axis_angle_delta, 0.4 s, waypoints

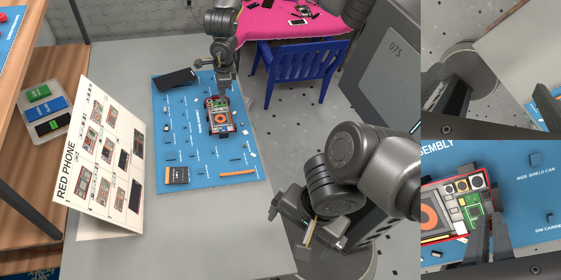R 397 -411 57, 0 0 -100, -12 -99 0, 6. L 402 189 245, 0 0 -100, 59 -81 0, 110. Base. Camera 623 349 836, -14 -58 -80, -97 23 0

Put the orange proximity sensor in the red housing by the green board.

right position: -0.5 0.1 -0.1; rotation: 0.16 -0.01 0.99 2.0; gripper: 0.0
left position: 0.0 0.0 0.0
base: 0.0 0.0 0.0
